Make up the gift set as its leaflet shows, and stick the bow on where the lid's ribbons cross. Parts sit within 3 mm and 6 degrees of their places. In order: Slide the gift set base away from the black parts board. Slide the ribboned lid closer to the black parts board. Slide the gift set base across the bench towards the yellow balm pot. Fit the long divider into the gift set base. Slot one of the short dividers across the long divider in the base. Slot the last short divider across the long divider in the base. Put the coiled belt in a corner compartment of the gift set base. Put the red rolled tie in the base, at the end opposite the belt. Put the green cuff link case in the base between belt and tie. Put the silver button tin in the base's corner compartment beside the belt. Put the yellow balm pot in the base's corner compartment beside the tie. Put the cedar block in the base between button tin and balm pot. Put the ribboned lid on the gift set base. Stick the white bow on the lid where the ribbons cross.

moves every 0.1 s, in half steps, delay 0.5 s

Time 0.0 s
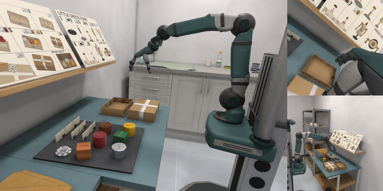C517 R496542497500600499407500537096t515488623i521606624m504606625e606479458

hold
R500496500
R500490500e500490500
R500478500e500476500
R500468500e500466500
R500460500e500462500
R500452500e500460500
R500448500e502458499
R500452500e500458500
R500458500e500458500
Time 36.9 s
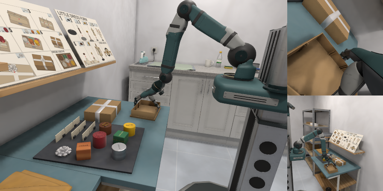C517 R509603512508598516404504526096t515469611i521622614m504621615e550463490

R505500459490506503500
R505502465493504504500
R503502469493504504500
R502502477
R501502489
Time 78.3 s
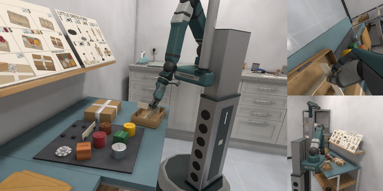C517 R516590479469590530474522406000t517539625i521552622m503548619e555449506

R506502498500500500500
R504502499500500497500
R502504499503500495500
R499506498506500492500
R497510497508500491500
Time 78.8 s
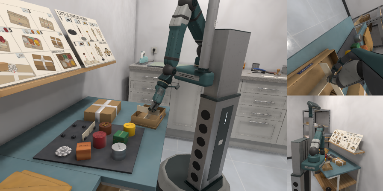C517 R517594478469590530475522406000t517539625i521552622m503548619e552452503

R496516498506500492500
R497522500506502492500
R497528500503502495500
R500534503i500496499m500500502
R501534504i500496499
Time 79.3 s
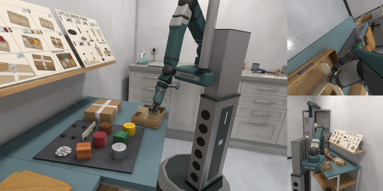C517 R517594478472591532476525406000t517539625i521551622m503548619e553453503

R501532504m500500502
R501526502
R503522503i499495498m501499500
Ri499495498m501498499
Rm501498498
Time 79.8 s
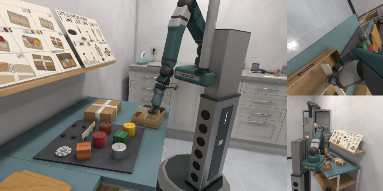C517 R516597477476591535476530407000t517536625i521548620m504546617e551455502

Rm501496496
Rm501495495
R499504498m501493494
Rt501515495m501492495
R497502497m501493497
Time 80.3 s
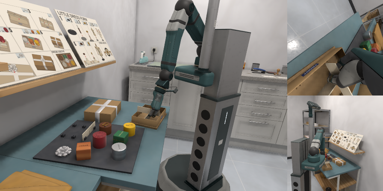C517 R517602477477591535476530408000t516539624i520548621m504548620e548459500

R498500494
R498500494
Rm501500501
Rm501501501
Ri500496498
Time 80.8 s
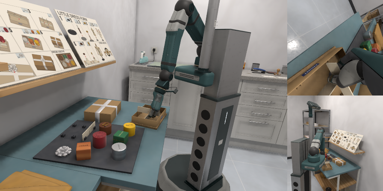C517 R517602477477591535476530408000t515540624i520548621m504548618e548459500

Rm500499499
Rm499498497
Rm499496496
Rm500495496
Rm501494496
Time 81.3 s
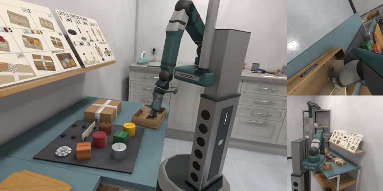C517 R516602476477591535476530407000t516541624i520550621m505547619e548459499

Rm501493497
Rm500494498
Rm499494499
Ri500496498
R500502500m499496498
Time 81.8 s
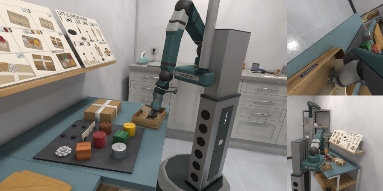C517 R516602476477591535476530407000t515542624i520550622m504547618e548459499

Rm500498497
R500502500m500500498
Rm500501498
Rt500513495m499501498
hold
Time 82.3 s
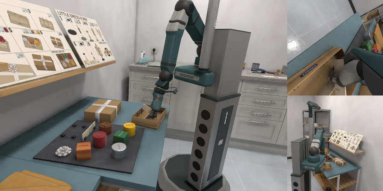C517 R516602476477591535476530407000t516542624i520550622m505545619e548459499

Ri499496498m500498499
Rm501496500
R499498498m501495500
R499498496i500495498m501495500
R498500491m500494499
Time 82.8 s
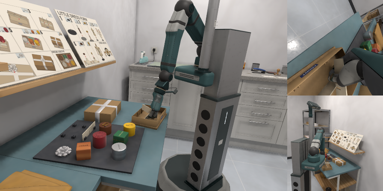C517 R516603476477591535476530407000t516543624i521552622m504547618e548460499

R498500491500500500500m500497498
R496500493m500500498
R499502496m500501499
R502504499m500501499
R500504500
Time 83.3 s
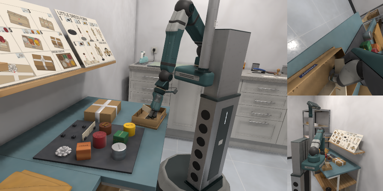C517 R516602476477591535476530407000t516543624i520552622m505546619e548460499

R500504500
hold
hold
R501480502t500501499i501507503m500511506
R500458503501498502500t500480501i501519503m499524507
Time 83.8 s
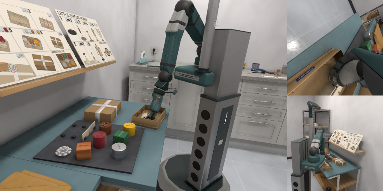C517 R515603474477591535477530407000t515544623i521552622m504546618e548460498

R496452508498494507500t500467501i501529503m499535506
R492460515497490513500t500462501i500533501m500534502
R487476522497486521500t500472499
R488490526495484528500t500485500m501512500
R488498526491486533500
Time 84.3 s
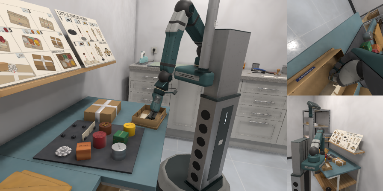C517 R515602474477591535477530407000t515544623i521554622m504549619e549460499

R486502527490488535500t500498500m500502500
R486504527490490535500
R488506526490494535500
R486506527490496535500
R485506528490498535500
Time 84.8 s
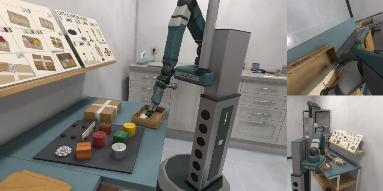C517 R513593478461587529482524405072t515503624i521592625m504591625e551453504

R483506530489502533500
R483504530490504529500
R490502519496502517500
R495502507
hold
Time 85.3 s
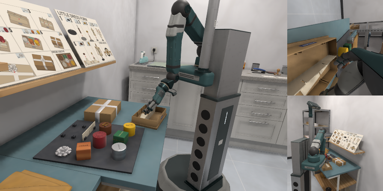C517 R508594484433572518484509402076t515501624i521593625m504592625e543462502

hold
hold
Rt500498500i499502500m500494499
Rt499494500i497506500m500474491
Rt500490500i496509500m501459473
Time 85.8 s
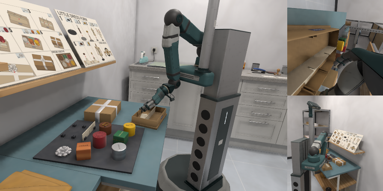C517 R505594489421559514482500402076t515501624i521593625m504592625e536472502

Rt500489499i495508499m502461457
Ri497507498m501479462
Rt500496499m500492477
Rm501498491
Rm501498496
R498498501t500506502i499493501
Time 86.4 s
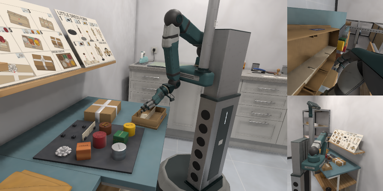C517 R505594489421559515482500402072t515495624i519599625m505566615e536473502

R491488508496506493500t500512502i499487501
R482478513494514484500t500511501
R473478515494518477500t500511500
R472486516492520475500t500509499i500494499
R472490516491522476500t500510500i500498500
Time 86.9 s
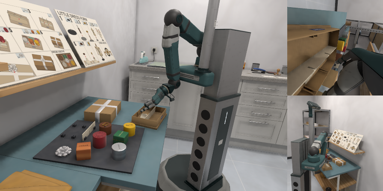C517 R505594489421559515482500402070t515488623i516603625m506544576e536473502

R472492516491524476500t500504500i500497500
R472494516489524478500t500504500i500496500
R472496516488524479500i500497500m500500499
R470496517489524481500i500497500
R471496519490522485500t500502500i500498500
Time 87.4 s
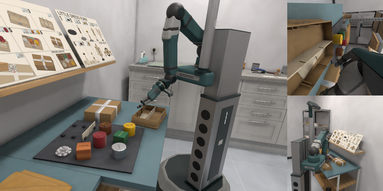C517 R500591492433571521470499405047t515503625i515589626m507543575e539463508

R482498513494514490500t500506500i501494500m500500498
Rt500502500i500499500m499500500
Rt500499500i500501500m500500501
hold
B500500499
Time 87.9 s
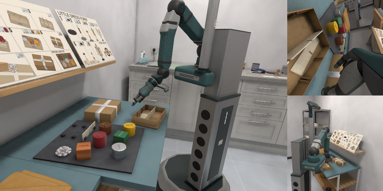C517 R493590496453585525450498414038t515510624i515584626m507543574e541457515

B500500491
B500500477
B500500460
R500500503 B500500446
B500500436
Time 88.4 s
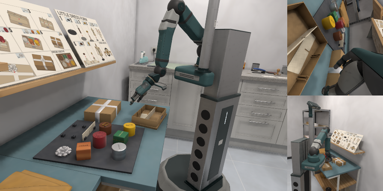C517 R491590498459587526444498417036t515511624i515582626m506543574e541456517

B500500430
B500500430
B500500434
B500500442
B500500454
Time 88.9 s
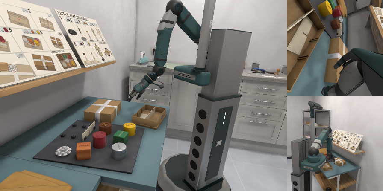C517 R488590514462587531434498425037t515511624i515582626m507543574e539456524

B500500470
B501500487
R500498497 B508500497
B522500501
B537500501
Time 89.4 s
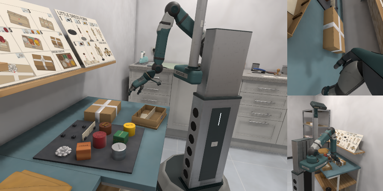C517 R487590543471587539418498443037t515511624i515582626m507543574e540456541

R498502507 B549500501
B554500501
B552500501
B545500501
B533500501
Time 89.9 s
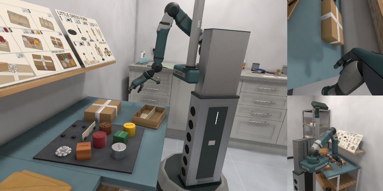C517 R487590552472587540416498446037t515511624i515582626m507543574e540456549

B516500500
B503500504
R502498496501500502500 B499500513
B499500526
R500500503 B500500537
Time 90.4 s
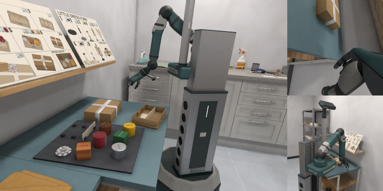C517 R480590578472587540416498446037t515511624i515582626m507543574e534456574

B500500548
B500500557
R502500499 B500500565
B500500571
B500500576
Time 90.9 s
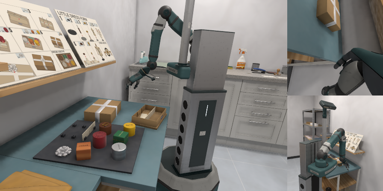C517 R479590574470587538419498441037t515511624i515582626m507543574e532456575

B500500579
R499500498500500500500 B500500580
B500500579
B500500577
B500500573
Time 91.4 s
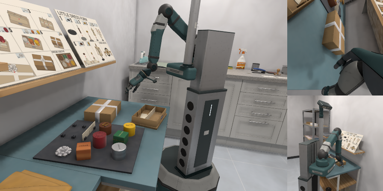C517 R480590545462587530435498424037t515511624i515582626m507543574e531456560

B500500568
B500500561
R501498502 B500500552
B500500541
B500500530
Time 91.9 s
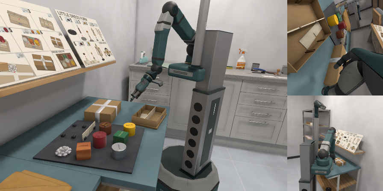C517 R491590511455587518459498409037t515511624i515582626m507543574e536456540

R498500501 B500500519
B500500509
hold
hold
R498516504 B500500500
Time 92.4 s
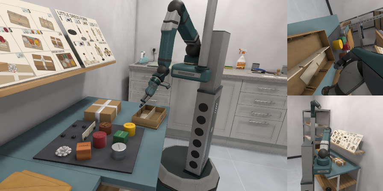C517 R503590491452587509478498403037t515511624i515582626m507543574e542456527

R496530508500502500500
R496538508
R498536504501500502500
R500534500
R500534500
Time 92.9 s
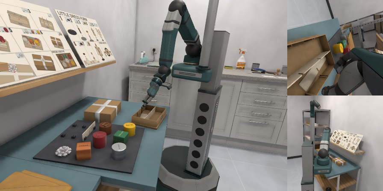C517 R505590488452587508480498402037t515511624i515582626m507543574e543456525

R501534502
R500530500
R500518500
hold
hold
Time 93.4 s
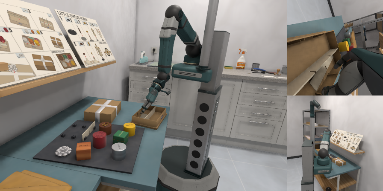C517 R504600490451587508480498402037t515511624i515582626m507543574e539464521

hold
hold
hold
R500502500
hold
R500502500
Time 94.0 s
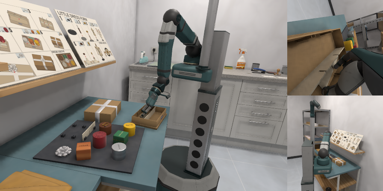C517 R504605490451587508480498402037t515511624i515582626m507543574e536470518

hold
hold
R501502502
R503504503
hold
R501504502500500500500
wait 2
Rt500505500i501490500
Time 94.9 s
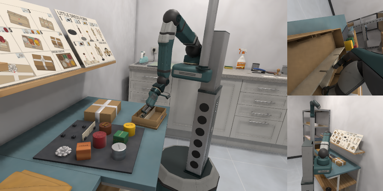C517 R504605490451587508480498402037t515511624i515582626m507543574e536470518

hold
hold
Rt501504500
Rt501504500
R498502501t501499500
Rt501503500i500494499m500500499
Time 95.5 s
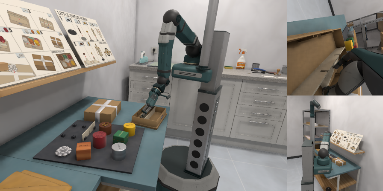C517 R504605490451587508480497402035t515512624i514581626m507543574e536470518

Rt501507499i501490498m500500497
hold
Rm500500497
Rm500500497
Rm500500497
hold
R500500500m500500497
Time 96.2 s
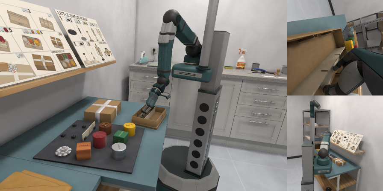C517 R504606490451587508480498402029t514515624i515575625m507543572e536470518

R500498500
R500496500
R502494499m500500497
R502492499
R500490500
R500486500m500501498
R500482500
R500480500
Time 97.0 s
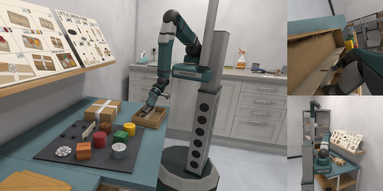C517 R504605490451587508480498402029t514514624i515575625m507543566e536470518

R500478500
R500476500
R500474500
R500472500
R500472500
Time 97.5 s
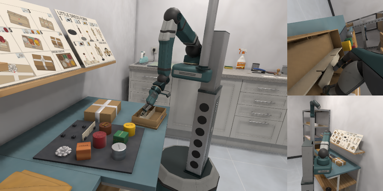C517 R504602490451587508480498402030t514514624i515575625m507544563e537467519

R500478500
hold
hold
hold
R508500478500496500500
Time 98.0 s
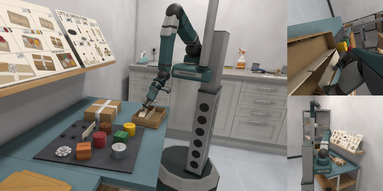C517 R504596490451587508480498402030t514514624i515575625m507544563e540461522

R516498453500490500500
R521498435500486500500
R523498428500486500500
R525500424500486500500
R527498423500486500500
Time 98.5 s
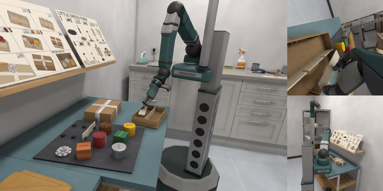C517 R504593490451587508480498402030t514514624i515575625m507544563e541459524

R527498423500486500500
R528498424500486497500
R530500423500488497500
R528498422499488498500
R527498423500488500500
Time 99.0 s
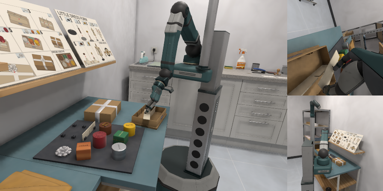C517 R509593474451587503491498400030t514514624i515575625m507544563e547460518

R528498424500488500500
R528502424499490498500
R527508426499490498500
R522530442500492500500
R518548459500494500500
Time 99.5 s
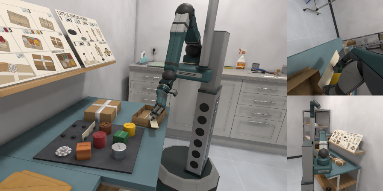C517 R516593453452588497503499400030t515514624i515575625m507544563e553463511

R510554478
R504548492
R503528500
R503510500
hold
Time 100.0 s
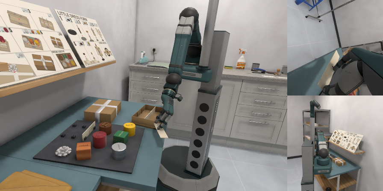C517 R522595434453588493513499401030t515514624i515574625m507544563e557470504

hold
R500502497498494507500
R499506493496490511500
R499512493498492510500
R500512497498494507500
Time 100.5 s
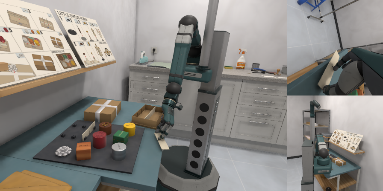C517 R523605432453588492514499401030t515514624i515574625m507544563e556478500

R502508499
hold
R500500500
hold
Rm500501500
